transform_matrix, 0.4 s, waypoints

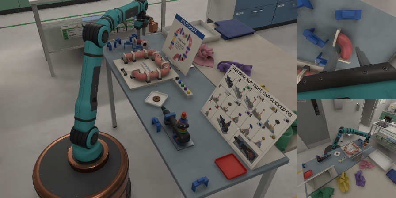R 792 311 929, 0 0 -100, 97 22 0, 53. Base. Camera -420 -1108 1848, 52 58 -63, 74 -67 0
matrix: -0.224 0.975 -0.003 0.792 0.975 0.224 0.000 0.311 0.001 -0.003 -1.000 0.929; gripper: 0.053
base: 0.000 0.000 0.000

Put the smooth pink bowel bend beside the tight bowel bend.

matrix: -0.224 0.975 -0.004 0.791 0.975 0.224 0.000 0.311 0.001 -0.004 -1.000 0.880
